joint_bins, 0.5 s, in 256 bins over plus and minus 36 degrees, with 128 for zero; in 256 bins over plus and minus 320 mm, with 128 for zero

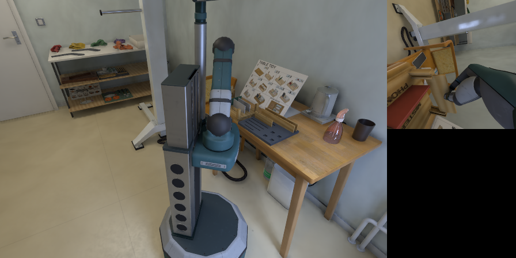R joints -96 34 101 -8 -49, 3 667 859, 41 46 -79, -69 72 7, 0, tips 15 40 124, 16 56 126, 6 45 62. Torso joints 499. Base. Camera 147 -781 1475, -21 80 -56, 97 24 -2

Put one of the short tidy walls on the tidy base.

129 141 128 115 129 0 128 128 128 128 128 128 128 128 128 128 128 128 128
